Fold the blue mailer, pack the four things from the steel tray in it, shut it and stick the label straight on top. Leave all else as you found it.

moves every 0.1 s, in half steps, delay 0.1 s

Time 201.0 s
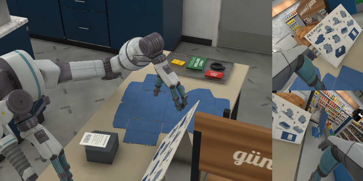C535 R422721453500600500569500428119t521486652i530630654m506630655e322675389 L521731560500600499430501572119t521513652i530370654m506370654e450745652

hold
R496498504t500503501i500497501m500496500 L496498504t500497501i500503501m500504500
R490498510t500507501i500493501m500493500 L490496512t500493501i500507501m500507500
R488496512t500510501i500490501m500490500 L488498512t500490501i500510501m500510500
R492498508t500511500i500490500m500489500 Lt500489500i500510500m500511500
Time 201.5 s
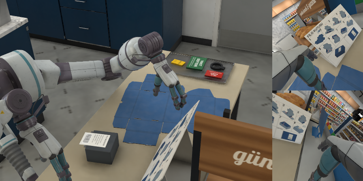C535 R420721454500600500570500428112t521492653i530624655m506625654e322675389 L520731561500600499430501572112t522508653i530376655m506375654e450746652

Rt500510500i500490500m500489500 L498500502t500490500i500510500m500511500
Rt500510500i500490500m500489500 Lt500490500i500510500m500511500
Rt500511500i500490500m500489500 Lt500489500i500510500m500511500
Rt500511500i500490500m500489500 Lt500489500i500510500m500511500
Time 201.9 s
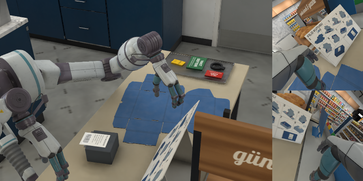C535 R420721455500600500570500428086t522505653i530610655m506611654e322675389 L520731561500600499430501572086t522495653i530389655m506389654e449747652

Rt500511500i500489500m500489500 Lt500489500i500511500m500511500
Rt500511500i500489500m500489500 Lt500489500i500511500m500511500
Rt500510500i500489500m500489500 Lt500490500i500511500m500511500
Rt500509500i500489500m500489500 Lt500491500i500511500m500511500 B498503504
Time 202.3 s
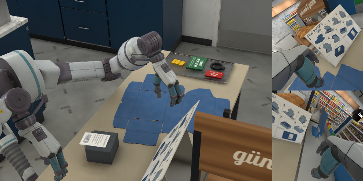C535 R420721455500600500570500428058t521518653i530597655m506597655e322675389 L520731562500600499430501572058t522482653i530403655m506403654e449747652

Rt500509500i500489500m500489500 Lt500491500i500511500m500511500 B494507509
Rt500509500i500494500m500495500 Lt500491500i500506500m500505500 B489512516
Rt500508500i500495500m500495500 Lt500492500i500505500m500505500 B485517521
Rt500504499i500494499m500497499 Lt500496499i500506499m500503499 B481521527
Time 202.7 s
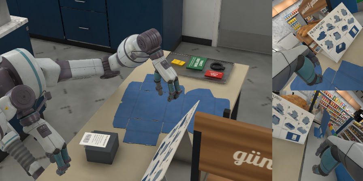C535 R423721462500600501572500430037t521529653i530586655m506586655e326675393 L520731571500600500428501570036t522471653i530414655m506414655e447747658

Rt500499500i500498500m500499500 Lt500501500i500502500m500501500 B477525532
Rt500501500m500499500 Lt500499500m500501500 B474528536
Rt500507499i500496499m500498500 Lt500492499i500505499m500502500 B471531540
Rt500499500i500501500m499500500 Lt500501500i500499500m499500500 B469534544
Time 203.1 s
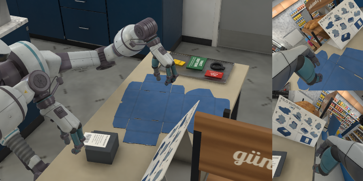C535 R432721487500600500578500437032t521531653i530583655m506584654e341675407 L518731605500600499422501563031t522469653i530417655m506416654e439747682

Rt500500501i500501500m500500501 Lt500501500i500499500m499500500 B467536547
Rm500501500 Lm500499500 B465537549
B464538551
B463539552
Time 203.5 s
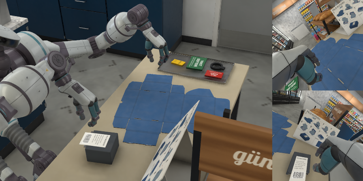C535 R441721523500600500585500448030t521533654i530583655m506583655e360675432 L510731652500600499415501552030t522468653i530417655m505417654e422747717

Rt500500499 B464539551
B464538550
B465537549
B467536547
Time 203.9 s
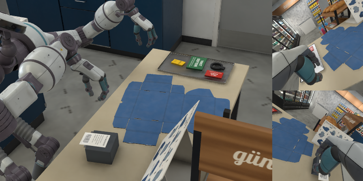C535 R445721564500600500592500461030t521533653i530583655m506584654e378675462 L495731701501600499408501539030t522468653i530417655m506416654e398747753

B469534544
B472531540
B475527536
B478524531
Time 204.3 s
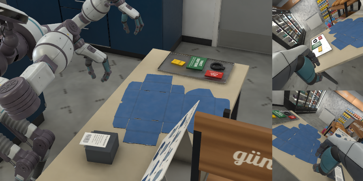C535 R443721598500600500596500472030t521533653i530583655m506584654e390675490 L477731740501600499404501528030t522468653i530417655m506416654e373747781

B482520526
B486516520
B490511515
B494507509
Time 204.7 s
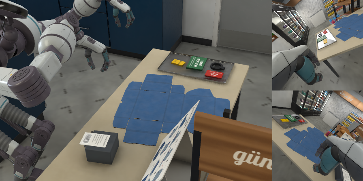C535 R440720618500600500598500479030t521533653i530583655m506584654e396675507 L464731762501600499402501521030t522468653i530417655m506416654e356747796

hold
hold
hold
hold
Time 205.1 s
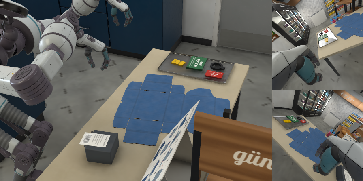C535 R440721620500600500598500480030t521533653i530583655m506584654e397675511 L462731764501600499402501520030t522468653i530417655m506416654e353747799

hold
R534512474500490498500
R570526446502478494500
R592536423502472494500e448556428
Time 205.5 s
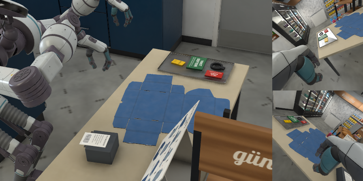C535 R444722617501600500599499484030t521533653i530583655m506584654e396676509 L462731765501600499402501520030t522468653i530417655m506416654e353747799

R592536423502472492500e446554432
R590532427502472492500e450552442
R588532429504472492500e452554448
R590532427504472492500e456546456
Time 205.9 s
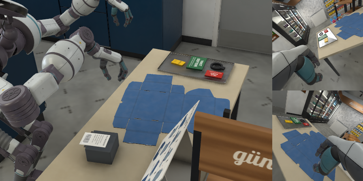C535 R462729603505600501600495504030t521533653i530583655m506584654e386687497 L462731764501600499402501520030t522468653i530417655m506416654e353747799

R592534425504472490500e462544464
R592532427502472490500e470540472
R590536427502472492500e478538480
R590534427504472492500e484534486
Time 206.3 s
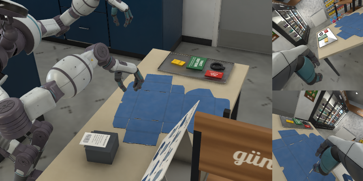C535 R481735589509600504597491523030t521533653i530583655m506584654e380695490 L462731764501600500402501520030t522468653i530417655m506416654e353747799

R592534427504472490500
R592534427504472490500
R592534427502474492500
R590534427502474492500e522532516
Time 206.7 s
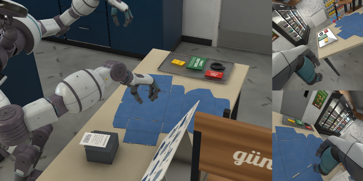C535 R499742575512599508590485542030t521533653i530583655m506584654e378702489 L462731764501600500402501520030t522468653i530417655m506416654e353747799

R590534429502472492500e528532522
R590532427502472490500
R584530434502474490500
R554520458502484494500
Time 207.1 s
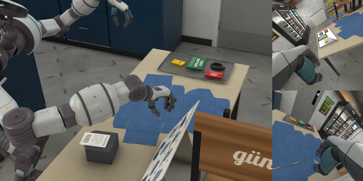C535 R517748561515598512579481558030t521533653i530583655m506584654e384709493 L462731764501600500402501520030t522468653i530417655m506416654e353747799

R522510484
hold
hold
hold
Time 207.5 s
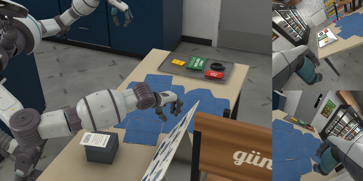C535 R522750557516598514576479562030t521533653i530583655m506584654e389714497 L462731764501600500402501520030t522468653i530417655m506416654e353747799

hold
hold
R502500498
hold
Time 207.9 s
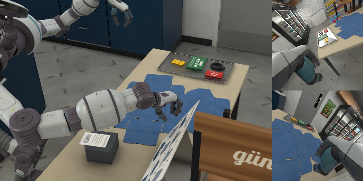C535 R522750557516598513576479562030t521533653i530583655m506584654e388713497 L462731764501600499402501520030t522468653i530417655m506416654e353747799

R500500498
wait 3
L502502498
L504504496498502500500
L506506494
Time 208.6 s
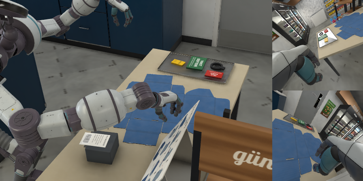C535 R522750557516598513576479562030t521533653i530583655m506584654e388714497 L462731764501600499402501520030t522468653i530417655m506416654e353747799

L510508492498504500500e508506496
L512512488496504500500e514508492
L516514484494506500500e512510492
L518516482494508500500e514508492
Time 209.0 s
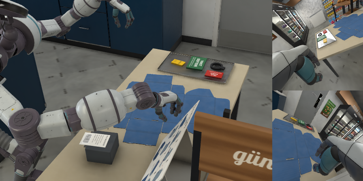C535 R522750557516598513576479562030t521533653i530583655m506584654e388713497 L464733762500600497403501523030t522468653i530417655m506416654e354748798

L520518480494508500500e516510492
L524520476492508500500e520512490
L526522472492510500500e520512490
L530522468492512500500e524514488
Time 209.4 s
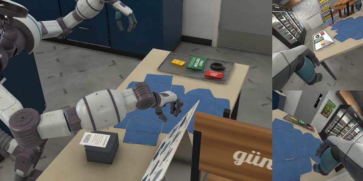C535 R522750557516598513576479562030t521533653i530583655m506584654e388713497 L469736757500600492404502528030t522468653i530417655m506416654e357750797

L530524464490512500500e530516484
L534524460490512500500e530518484
L536526454490512500500e530516484
L538526450490514500500e532514482
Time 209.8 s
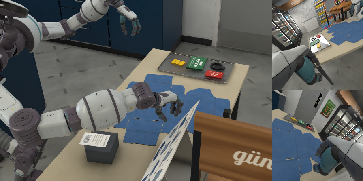C535 R522750557516598513576479562030t521533653i530583655m506584654e388713497 L475741749498599487407503537030t522468653i530417655m506416654e363752794

L538526446488514498500
L540526444488514498500
L542526440488516498500
L544522434488516498500e544512476
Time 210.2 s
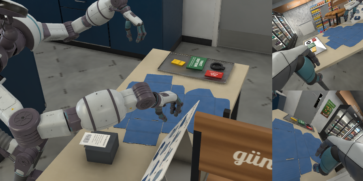C535 R522750557516598513576479562030t521533653i530583655m506584654e388713497 L483746738496598480411506545030t522468653i530417655m506416654e370754791

L544522430488516498500e544510476
L544522426488516498500e544506476
L544520424490516496500e546504474
L542516422490516496500e548502472
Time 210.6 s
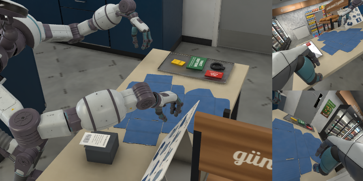C535 R522750557516598513576479562030t521533653i530583655m506584654e388713497 L492751723494596473417510555030t522468653i530417655m506416654e379755786

L542516420490516496500e548498472
L542514418490516496500e550494472
L542512418492516496500e550490472
L540510416492516496500e550488472
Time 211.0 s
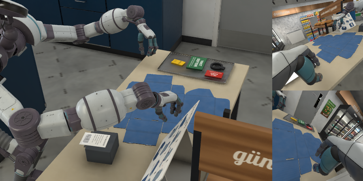C535 R522750557516598513576479562030t521533653i530583655m506584654e388713497 L500753706492594468425515564030t522468653i530417655m506416654e390755780

L540508416492514494500e550484472
L538508418494514494500e548480472
L536504420496512494500e550476472
L536504422496512494500e548474472
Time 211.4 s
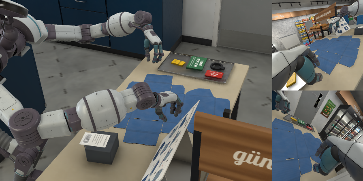C535 R522750557516598513576479562030t521533653i530583655m506584654e388713497 L508755689491593466432520571030t522468653i530417655m506416654e401751774

L534504424498512494500e548472472
L534500428498510494500e546466472
L532500432500510494500e544464472
L532498438500508494500e542462474
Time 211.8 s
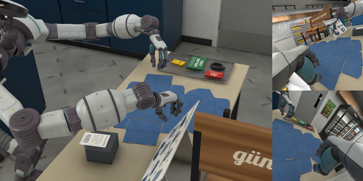C535 R522750557516598513576479562030t521533653i530583655m506584654e388714497 L515755674491593465439522576030t522468653i530417655m506416654e411745767

R500500500 L532498442502508492500e540462474
L532498448502508492500e536460476
L530496454502506492500e534458476
L528496458504504492500e532456478
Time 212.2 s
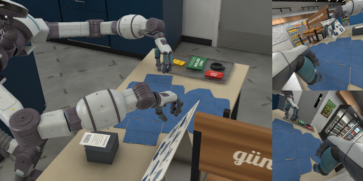C535 R522750557516598513576479562030t521533653i530583655m506584654e388713497 L521755663493594468445524580030t522468653i530417655m506416654e419737762

L530494462504504492500e530456478
L530494468506504492500e526456480
L530492476506502492500e524456482
L528492480506502492500e520458484
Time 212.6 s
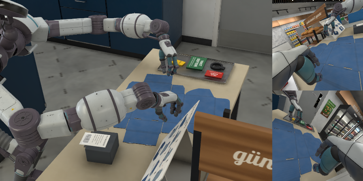C535 R522750557516598513576479562030t521533653i530583655m506584654e388713497 L527754655497596471449523583030t522468653i530417655m506416654e426728757

L526492482504502492500e518462484
L526490486506502492500e516462484
L526490490506500492500e516458486
L524490494506500492500e512460490
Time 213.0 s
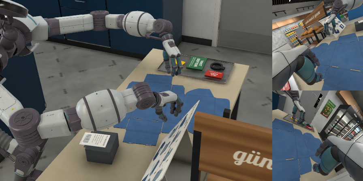C535 R522750557516598513576479562030t521533653i530583655m506584654e388713497 L533752652501597475451523584030t522468653i530417655m506416654e430720753

L522490496506500492500e510466490
L520488496504500494500e508472490
L520490498504500494500e508472490
L518492502504500494500e508474492
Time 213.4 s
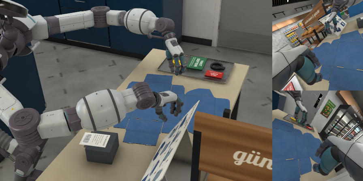C535 R522750557516598513576479562030t521533653i530583655m506584654e388713497 L538750651506597478452522585030t522468653i530417655m506416654e432713751

L516490502504498496500e502476496
L512492504504498496500e504482496
L510492502e506484494
L508498502502500496500e502488498
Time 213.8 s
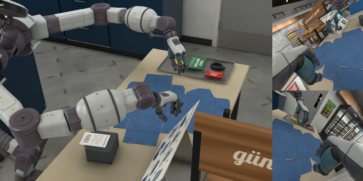C535 R522750557516598513576479562030t521533653i530583655m506584654e388713497 L541749652509598481452521585030t522468653i530417655m506416654e433708749

L506498500
L502498500
hold
hold
R494544500 L500544496
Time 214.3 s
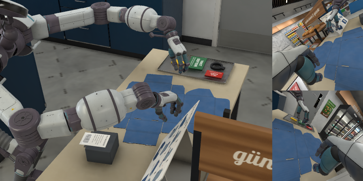C535 R522750557516598513576479562030t521533653i530583655m506584654e388713497 L542748652510598481453521585030t522468653i530417655m506416654e433707749

R486586498e484534490 L498584492
R486602498 L498598490
R494574500 L500572492
R496552504 L498550496e502518496
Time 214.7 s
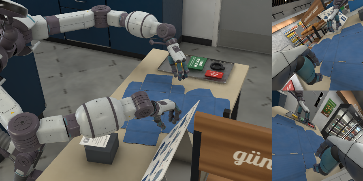C535 R520763556516598513576479562030t521533653i530583655m506584654e386719496 L542761651510598482452521585030t522468653i530417655m506416654e433713748

R496538502 L496538500
R498524502 L498522500
R500514500498500500500t500499501
Lt500501501
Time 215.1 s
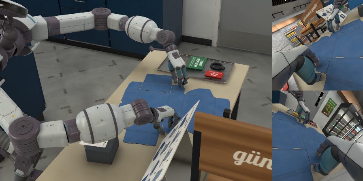C535 R519770557516598514576479562028t521534652i530583655m506584654e386723496 L541768651510598481452521585029t521466653i530417655m506416654e433716748

hold
Rt501497501
R500512504t501496501 L498510496t501502501
R494510512 L492508492
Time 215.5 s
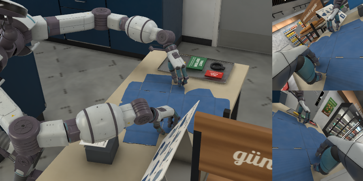C535 R519770557516598513576480562028t521535653i530583655m506584654e386722496 L541768651510598482452521585029t521466653i530417655m506416654e433716748

R484508514t501495501 L480508490
R468508508t503495501 L466508492
R456508502t503494501e464496470 L454508496t502503500
R450508498e456494466 L450508500t503504501
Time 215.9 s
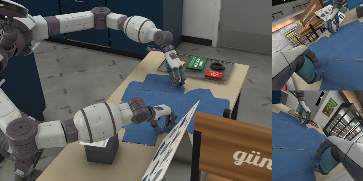C535 R515770558516598512576480562028t520535653i530583655m506584654e384722494 L537768649511598482453521585027t520465653i530417655m506416654e432715750

R460508500t503493502e466494474 L460506498500500502500t503505501
R478508498e480502486 L480506500t503505501
Re494504496 Lt502505501
Rt502494501
